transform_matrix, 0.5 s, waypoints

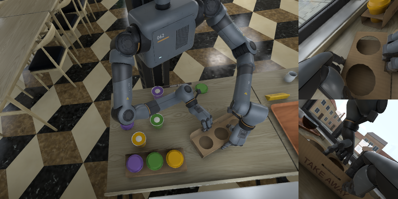R 458 -11 60, 52 -4 -86, 86 5 51, 0, tips 15 34 124, 24 50 123, 6 51 123, -13 50 120. L 551 45 42, -33 9 -94, -64 71 29, 67, tips 18 8 122, 29 -107 123, 6 -44 75, -13 -41 67. Base. Camera 643 -367 881, -52 19 -83, 50 86 -11
right matrix: -0.025 0.856 0.516 0.458 0.998 0.053 -0.039 -0.011 -0.061 0.514 -0.856 0.060; gripper: 0.000; thumb: 0.015 0.034 0.124; index: 0.024 0.050 0.123; middle: 0.006 0.051 0.123; ring: -0.013 0.050 0.120
left matrix: -0.690 -0.644 -0.330 0.551 -0.702 0.706 0.091 0.045 0.174 0.294 -0.940 0.042; gripper: 0.067; thumb: 0.018 0.008 0.122; index: 0.029 -0.107 0.123; middle: 0.006 -0.044 0.075; ring: -0.013 -0.041 0.067
base: 0.000 0.000 0.000

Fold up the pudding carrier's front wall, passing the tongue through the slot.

right matrix: -0.055 0.817 0.573 0.449 0.996 0.083 -0.022 -0.010 -0.065 0.570 -0.819 0.057; thumb: 0.017 0.047 0.120; index: 0.023 0.044 0.120; middle: 0.006 0.052 0.123
left matrix: -0.700 -0.635 -0.328 0.549 -0.692 0.717 0.089 0.044 0.179 0.289 -0.940 0.041; gripper: 0.066; thumb: 0.018 0.007 0.123; index: 0.029 -0.109 0.122; middle: 0.006 -0.044 0.074; ring: -0.013 -0.041 0.066
